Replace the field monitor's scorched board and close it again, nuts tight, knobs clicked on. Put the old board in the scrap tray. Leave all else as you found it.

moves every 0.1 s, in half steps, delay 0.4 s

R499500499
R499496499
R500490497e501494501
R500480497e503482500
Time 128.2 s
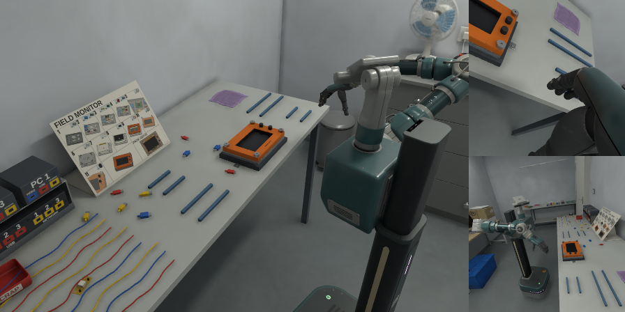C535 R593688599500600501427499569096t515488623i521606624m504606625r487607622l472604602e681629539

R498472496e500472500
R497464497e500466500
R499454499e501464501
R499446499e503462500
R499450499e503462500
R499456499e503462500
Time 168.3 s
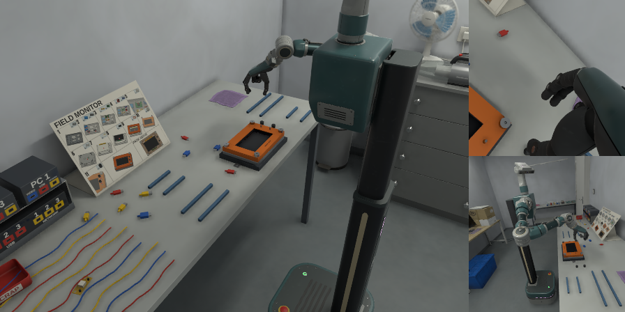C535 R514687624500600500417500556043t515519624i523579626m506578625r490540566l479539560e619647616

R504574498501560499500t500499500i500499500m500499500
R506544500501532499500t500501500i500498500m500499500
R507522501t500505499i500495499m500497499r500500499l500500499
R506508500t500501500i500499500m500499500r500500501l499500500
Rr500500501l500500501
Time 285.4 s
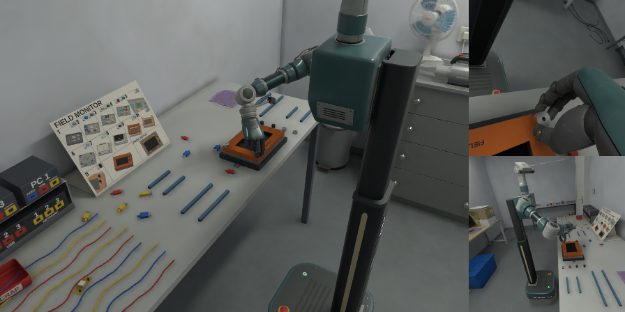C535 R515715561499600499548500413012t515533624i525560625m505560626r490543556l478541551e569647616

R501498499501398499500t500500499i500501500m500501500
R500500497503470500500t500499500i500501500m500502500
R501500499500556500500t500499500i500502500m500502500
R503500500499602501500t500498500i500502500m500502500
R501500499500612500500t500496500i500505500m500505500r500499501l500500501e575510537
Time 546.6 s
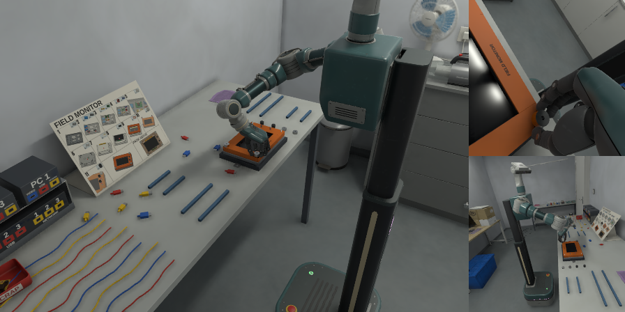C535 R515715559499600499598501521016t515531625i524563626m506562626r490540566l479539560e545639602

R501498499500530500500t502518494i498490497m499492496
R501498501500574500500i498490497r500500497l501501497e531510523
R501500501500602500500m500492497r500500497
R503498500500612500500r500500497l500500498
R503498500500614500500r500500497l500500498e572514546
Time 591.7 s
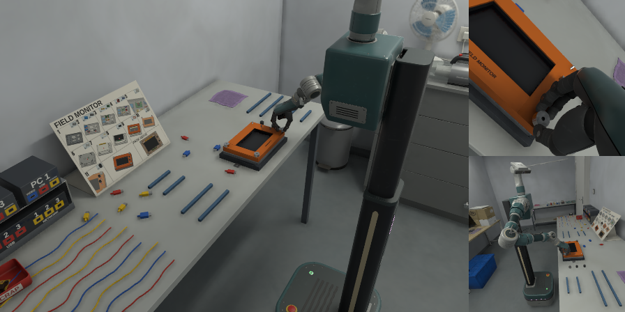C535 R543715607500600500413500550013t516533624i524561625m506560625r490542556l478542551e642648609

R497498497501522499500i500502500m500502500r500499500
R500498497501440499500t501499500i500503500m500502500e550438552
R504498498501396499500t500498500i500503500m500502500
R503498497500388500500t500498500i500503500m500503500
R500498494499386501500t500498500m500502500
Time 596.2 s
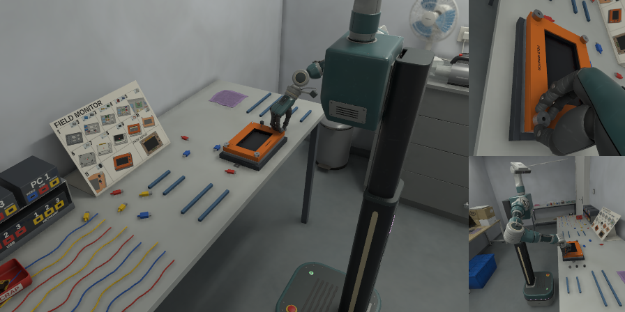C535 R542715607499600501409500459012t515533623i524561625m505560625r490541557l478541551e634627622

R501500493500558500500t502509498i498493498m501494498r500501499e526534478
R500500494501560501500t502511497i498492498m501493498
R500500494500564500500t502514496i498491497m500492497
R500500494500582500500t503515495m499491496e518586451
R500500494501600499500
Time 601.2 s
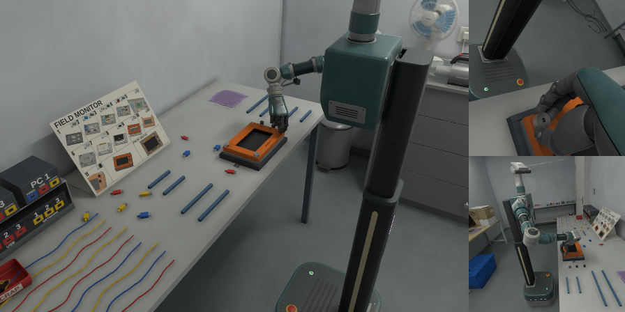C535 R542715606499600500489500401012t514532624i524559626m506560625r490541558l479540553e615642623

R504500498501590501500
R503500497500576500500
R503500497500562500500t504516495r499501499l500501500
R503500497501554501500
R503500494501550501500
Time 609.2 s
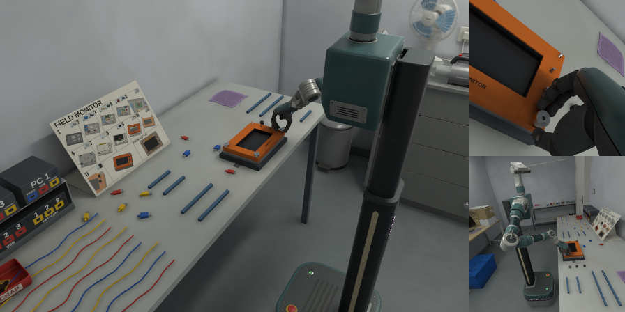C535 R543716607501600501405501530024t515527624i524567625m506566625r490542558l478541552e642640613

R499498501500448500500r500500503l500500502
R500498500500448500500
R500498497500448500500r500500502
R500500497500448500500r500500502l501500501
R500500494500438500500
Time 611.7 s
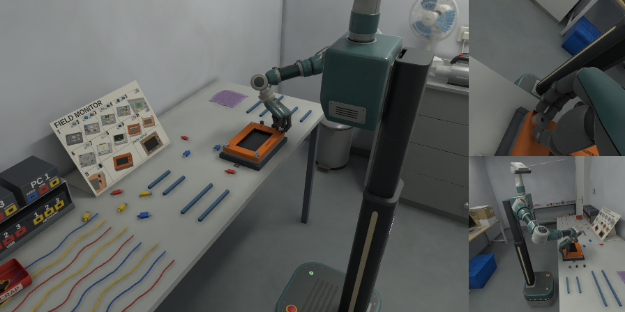C535 R542715606499600499584500446013t515532624i524561625m506560625r490541565l479539558e596647622

R504500498501614501500t504516495i498492497m499491496r500500497l500500498e584472504
R503500497501614501500l500501498
R503500497500614503500r500501497l500501498
R504500498499614501500m500492497
R504500498500606500500
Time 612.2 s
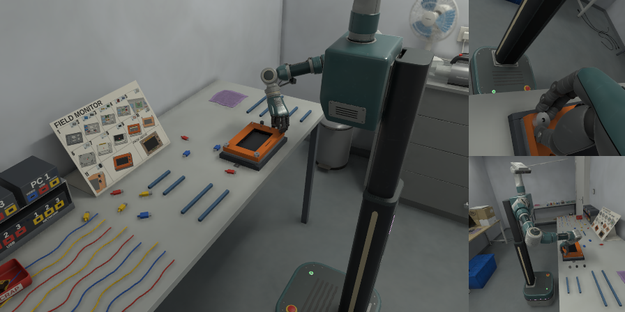C535 R542715606499600500514500401012t514532624i524560625m506560625r490540560l479539554e612644623

R503500497500596500500i499491497r499501499l500501499
R503500497501586501500
R503500497501572501500
R503500497501558501500r500501499l500501499
R503500494500550500500
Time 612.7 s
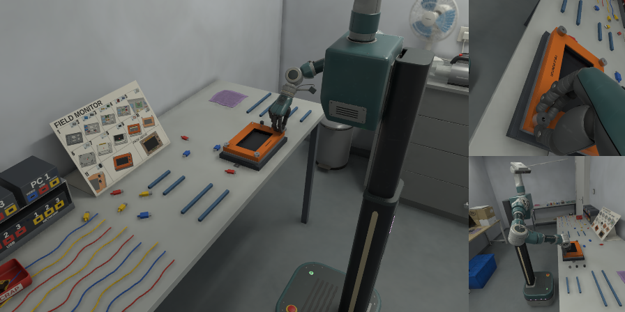C535 R542715607500600500421500439012t515533624i524561625m506560625r490542557l478541552e631631622

R503500494500550500500
R503500494500552500500e521514487
R501500493500556500500e525532479
R501500493500560500500
R501500493501564501500e523554469
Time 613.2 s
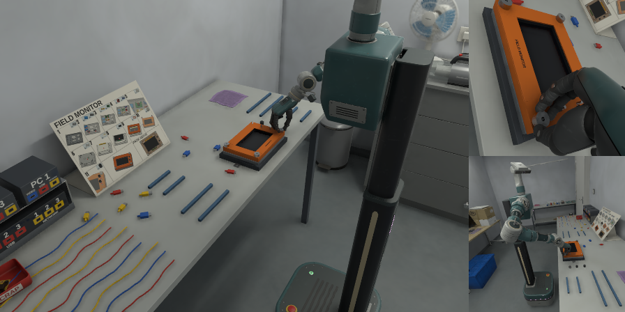C535 R542715607500600501401500487012t515533624i525561625m506560625r490543556l478542551e636626621

R500500494501580501500
R500500494500600500500
R498498496500612500500
R498498496501614499500t502512496i498492497m500494497
R498498496501614499500t501505499i499497499m500498499e432634409
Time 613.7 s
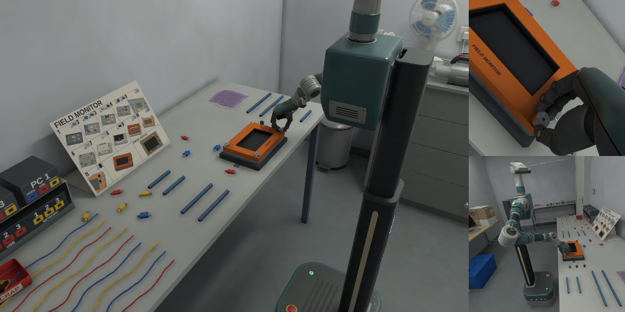C535 R543716607500600501408500539012t515533624i525561625m506560625r490543556l478542551e642639614

R498498496501604499500t499500500i500501500m500501500
R498498496501530499500t500499500i500501500m500502500
R498500496501444499500t500499500i500502500m500502500
R501500499500398500500t501498500i500502500m500502500e572384587
R503498497500388500500t500497500i500504500m500503500
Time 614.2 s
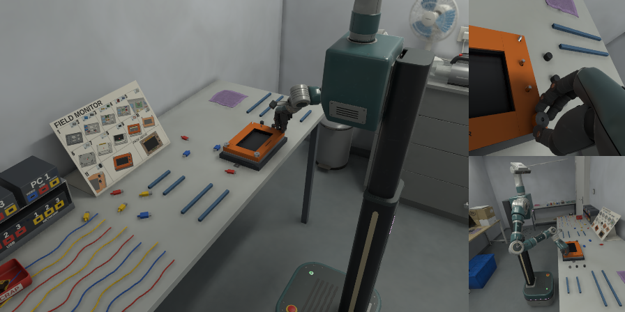C535 R543716606500600500483500599014t515531624i525561625m506560625r490543556l478542551e630674591

R500498494499386499500t500497499m500503500
R498500493499386499500t500499500m500503500r500499502l500499501
R498498496499406501500r500499504l500498504
R500498497499428501500i499501500l500499503
R500498497499438501500l501498503
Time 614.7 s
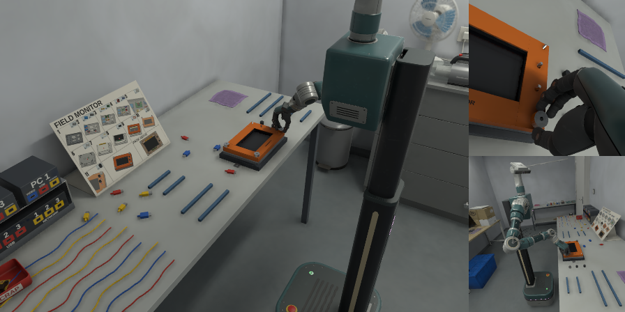C535 R543716607501600501419500559022t515528624i525565625m506564625r490543556l478542551e642648609

R501498499499442501500t500499500r500498504l501499504
R501498501500446500500m501500500l501499504
R500498500500448500500r500498503l501500504
R500498497500448500500r500500502l500500502
R500500494500448500500r500500502
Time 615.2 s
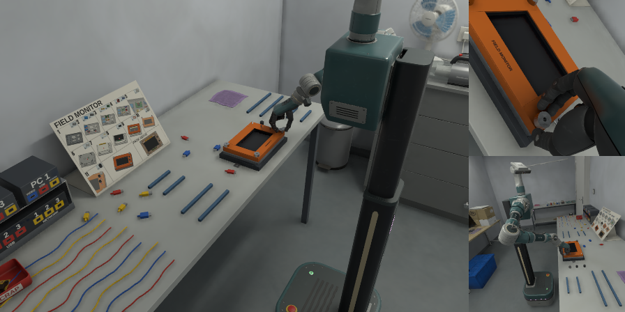C535 R543716607500600501400500494024t515528624i524567625m506566625r490541561l478539555e638629620

R500500494500440500500l500500501
R498498496500426500500r500501501
R498498496497414500500
R498498496497402500500
R498498496500392500500
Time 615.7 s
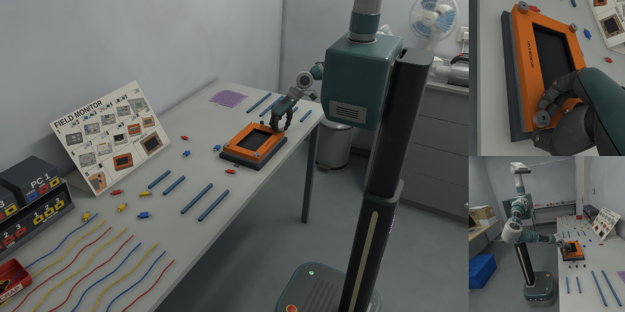C535 R543716607500600501415500448024t515527624i524567625m507566625r490539565l478539559e634629621

R497498497503388500500e415548503
R500500497501386499500t500503500i500498500m500497500
R500500497501386499500t500505500i500496500m500495500
R500500497501394499500m500495500
R500498500501434499500t500504500i500496500m500495500
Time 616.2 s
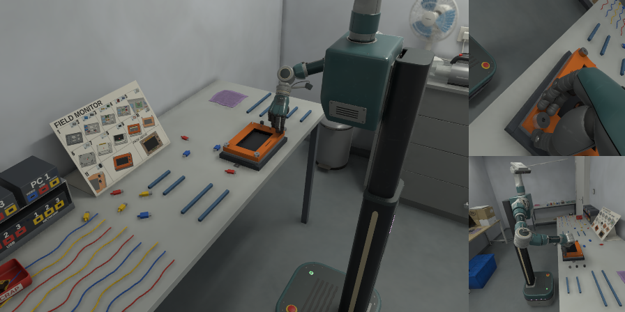C535 R542715606498600500498500400024t515527624i524567625m507566625r490540566l478539560e618643622

R501500499501474499500t500499500i500496500m499500500
Rt500503499i500499500m500498499
Rt501510497i499497499m500495498r500500498l500500498
Rt502517495i499495498m500492497r500500497l501500497
Rt502518494i499493497m499492496r500500497
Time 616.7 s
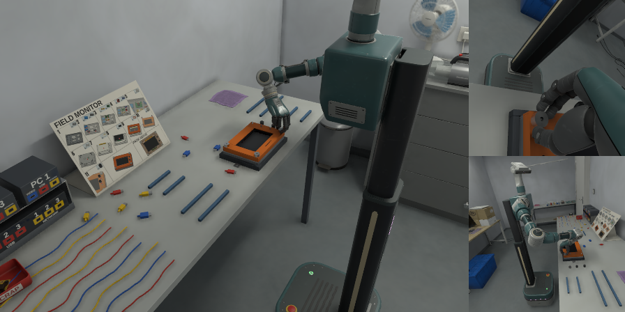C535 R542715606499600498556499417017t515530625i524562625m506561626r490540566l478539560e603648621

R501498499503524500500m499491496r500500497l501501497
R504498498501568501500i499493498r500500497
R504500498500602500500t502516495r500500497l500500498e575474504
R506500497500612500500r500500497l500500498
R504498498500614500500
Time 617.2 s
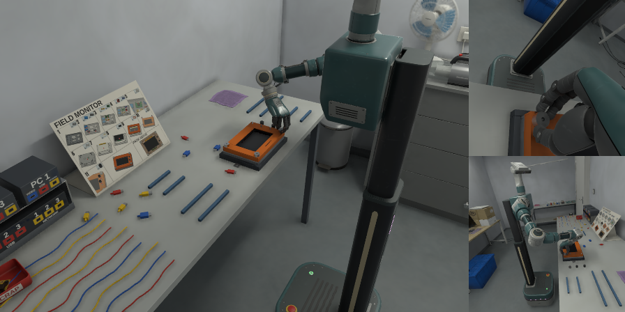C535 R542715606499600500545500411013t515533624i524562625m506560625r490540562l479540556e604648621

R503498497500614500500t503517495r500501498l500501498
R503498497501608501500
R503500497500598503500
R503500497500590503500r499501498l500501498
R503500497500576500500
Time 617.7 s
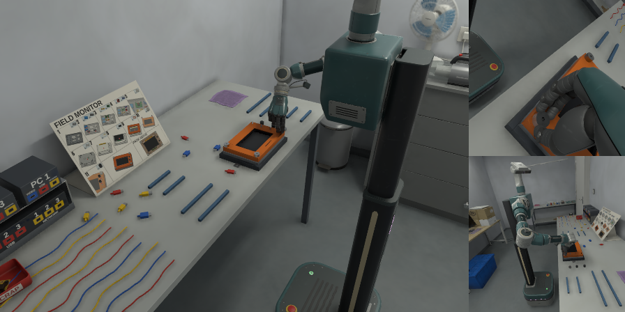C535 R542715607500600500449500414013t514532624i524561625m506561625r490541558l479540553e625639621

R503498494500562500500t503516495i498491497r500501499
R503498494500556500500
R503500494501554501500e519498491
R501500493501556501500e525520482
R500498492499560501500e531544469
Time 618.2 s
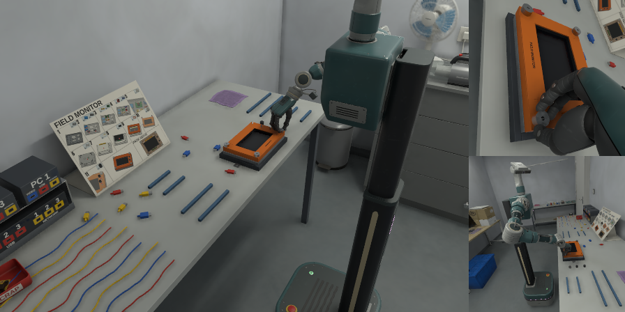C535 R542715607500600501405500468013t515533624i524562625m506561625r490542556l478542551e635628621

R500498494500564500500
R500500494501572501500
R498500496501590501500
R498498496501606501500
R498498496501612499500
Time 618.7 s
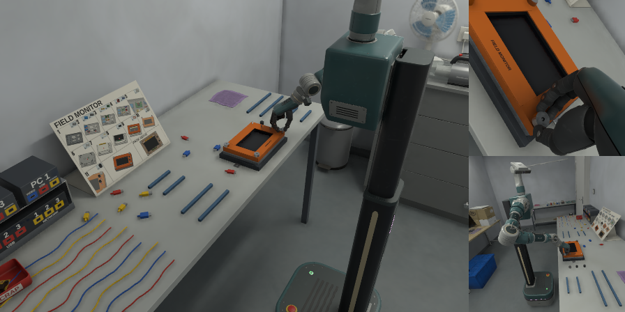C535 R543716607500600500401500515013t515533624i523562625m506561625r490542556l478542551e642635615

R497498497501614499500t501511497i499495498m500495498r500501500e440640397
R497498497500614500500t500503500i500499500m500499500r500501500
R497498497501586499500t501499500i500501500m500501500r500499500
R498498496501504499500t502499500i500502500m500502500r500499500
R501500499501428499500t502498500i500503500m500502500e562428566
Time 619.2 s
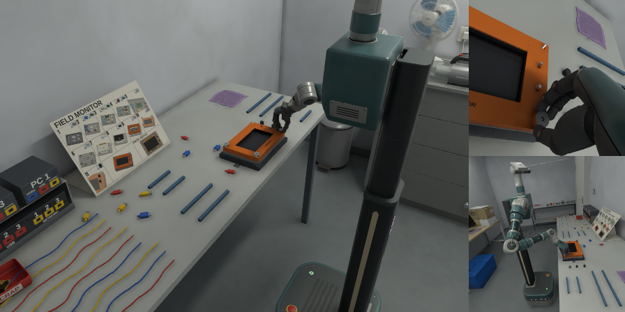C535 R543716606500600500462500592013t513532624i524561625m506560625r490543556l478542551e638669592

R504500498500392500500t501498499i500503500m500502499
R501500496500386500500t500497499m500503499
R497498494500386500500m500502500
R497498494499392499500t500498500i500501500m500502500r500498502l500499501
R500498497497408500500m500501501r500499506l501498505
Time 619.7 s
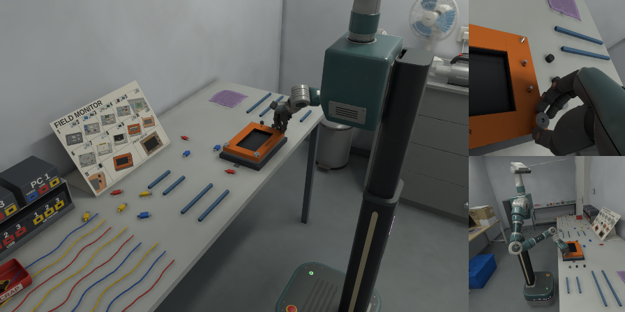C535 R543716607501600501444500583020t515529624i524564625m506563625r490542556l478542551e640666595

R501498499499424501500
R501498499499432501500m500501500
R500498500499438501500r500500502l500500502
R500498503500444500500
R500498500500448500500i500501500r500500502l500500502
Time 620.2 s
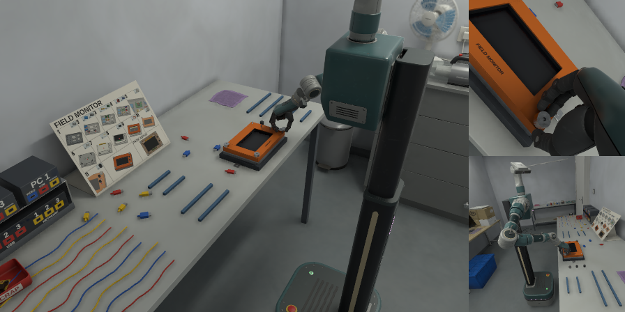C535 R543716606500600501400500503024t515527624i524566625m506566625r491541562l479539555e641634616

R500498497500446500500r500500502
R498500496500436500500l500500502
R498500496499422501500
R498498496499410501500r500500501
R498498496500400500500
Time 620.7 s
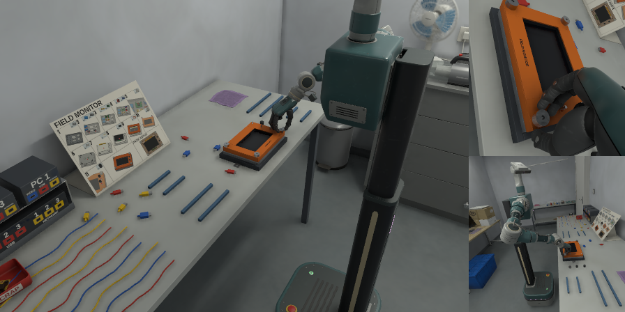C535 R543715607500600501409500458025t515526624i524567625m506567625r491540564l479539558e636629621

R498498496500392500500
R498498496500386500500
R498498496501386499500t500502500i500498500m501498500l500500501
R500498497503386497500t500504500i500497500m501496500e408526502
R499498499503398497500i500497500
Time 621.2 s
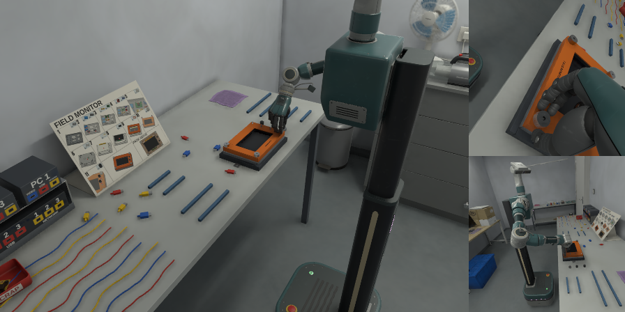C535 R542715607498600500470499405025t515526624i524567625m506567625r491540565l478539559e623643620

R500498500501438499500t500503500i500497500m500496500
R501500499501476499500t500503500i500497500m500496500
Ri500501500m500498500
Ri500499500
R501500499501512501500t501509498i499496499m499496498r499500498l501500498
